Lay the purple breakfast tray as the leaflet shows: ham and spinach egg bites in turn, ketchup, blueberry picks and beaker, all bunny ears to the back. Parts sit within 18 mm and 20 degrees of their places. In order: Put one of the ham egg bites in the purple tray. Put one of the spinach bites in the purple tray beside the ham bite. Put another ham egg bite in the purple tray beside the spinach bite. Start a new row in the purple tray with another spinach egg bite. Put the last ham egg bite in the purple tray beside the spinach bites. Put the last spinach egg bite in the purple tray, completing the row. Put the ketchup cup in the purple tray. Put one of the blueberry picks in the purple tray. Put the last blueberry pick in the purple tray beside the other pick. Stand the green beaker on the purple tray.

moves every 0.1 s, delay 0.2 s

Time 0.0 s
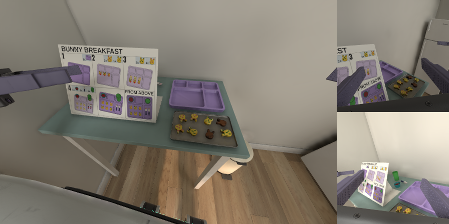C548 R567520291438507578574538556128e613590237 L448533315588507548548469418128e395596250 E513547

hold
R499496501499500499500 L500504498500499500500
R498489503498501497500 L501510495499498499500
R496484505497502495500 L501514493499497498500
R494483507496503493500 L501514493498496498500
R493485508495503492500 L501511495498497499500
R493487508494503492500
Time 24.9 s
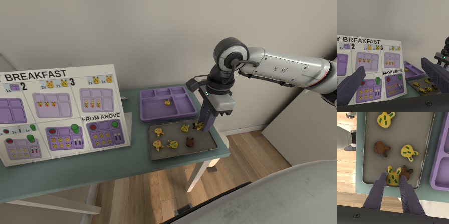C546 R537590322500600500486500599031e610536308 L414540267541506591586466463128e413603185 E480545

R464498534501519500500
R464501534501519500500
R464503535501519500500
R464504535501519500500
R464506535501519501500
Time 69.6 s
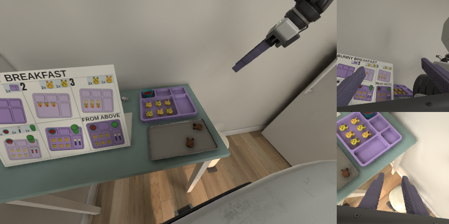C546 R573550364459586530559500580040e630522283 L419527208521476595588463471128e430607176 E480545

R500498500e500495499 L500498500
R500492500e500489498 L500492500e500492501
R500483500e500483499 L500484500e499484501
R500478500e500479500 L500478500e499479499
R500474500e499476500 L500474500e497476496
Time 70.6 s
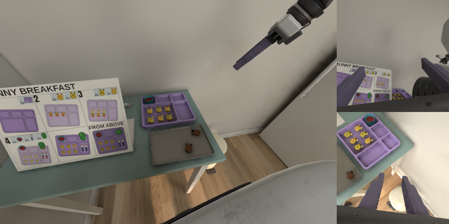C546 R573548364460587530559500580040e629520283 L419525208521476595588463471128e429606175 E480545

R500483500e501482499 L500483500e501482502
R500490500e501487499 L500490500e503486505
hold
hold
hold
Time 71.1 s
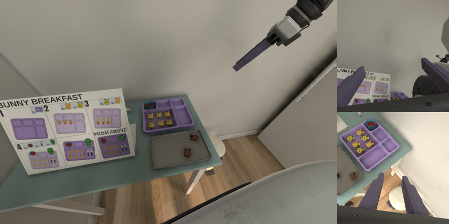C546 R573550364460587530560500580040e630521282 L419527208521476595588463471128e430607176 E480545

hold
hold
B498500503
B494500515
B487500531
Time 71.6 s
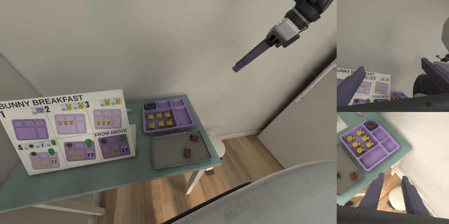C546 R573550364460587530560500580040e630522282 L419527208521476595588463471128e430607177 E480545

R499499500 L500499498 B481499547
B476499558
R499499500 B474498564
L500500499 B474498564
R500500500 B477499559
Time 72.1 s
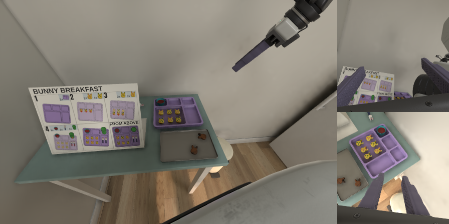C546 R573550365460587529559500580040e630521282 L419527208521476595588463471128e430607176 E480545

B481499549
B486499535
R501501500 L501500502 B493500518
R502501500 B500500507
R501500501 B506500510
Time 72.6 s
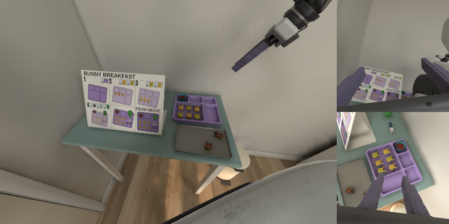C546 R572550365460587530560500580040e630521283 L419527208521476595588463471128e430607176 E480545

B512500522
B517501535
R498500501 B522501545
B526501554
B530502562
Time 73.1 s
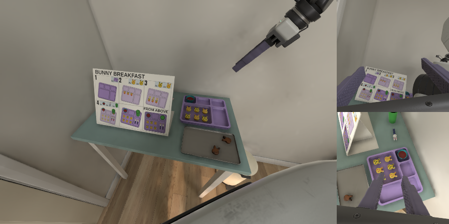C546 R573550365459586530559500580040e628522286 L419527208521476595588463471128e430607176 E480545

R499501501 L500500500 B533502568
B535502572
R499500500 B537503575
B537503577
B536503576
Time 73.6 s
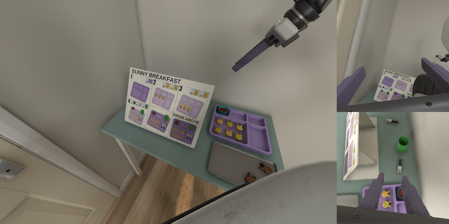C546 R572550365460587529559500580040e630521283 L419527208521476595588463471128e430607176 E480545

B535502573
L500500499 B533502568
B530502562
B527502555
B523501547
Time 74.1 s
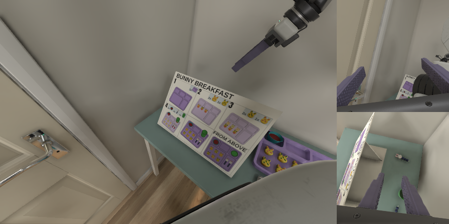C546 R572550365460587529559501580040e629521282 L419527208521476595588463471128e430607176 E480545

L500500500 B517500536
R502500499 B512500525
B507500514
R502499499 L500500500
hold
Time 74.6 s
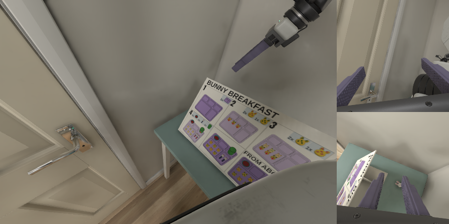C546 R573550365460587529560500580040e630521282 L419527208521476595588463471128e430607176 E480545

hold
hold
hold
E494501
E471504
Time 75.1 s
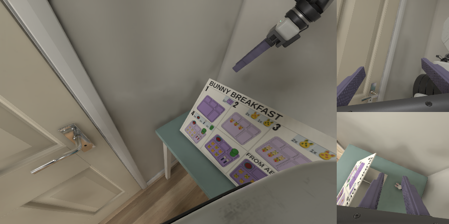C546 R573550364460587530560500580040e630522282 L419527208521476595588463471128e430607176 E480545

E439509
E407513
E389515
E390514
E410512
